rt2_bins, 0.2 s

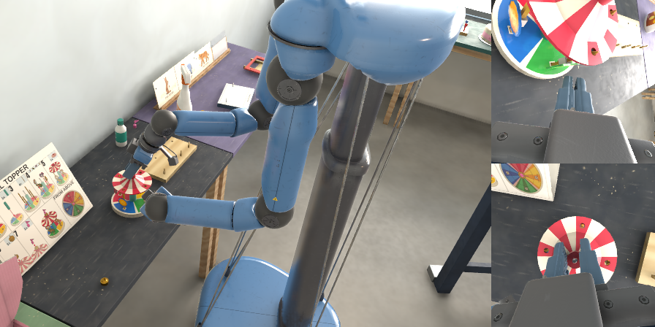R 498 -35 132, 47 2 -88, 4 -100 0, 19. L 410 -1 60, 22 -76 -62, -56 -61 56, 4. Base. Camera 162 1113 1141, -1 -78 -62, -99 -8 12

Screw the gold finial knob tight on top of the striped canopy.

0 128 128 128 128 128 128 118 127 141 129 128 128 128 237 128 128 128
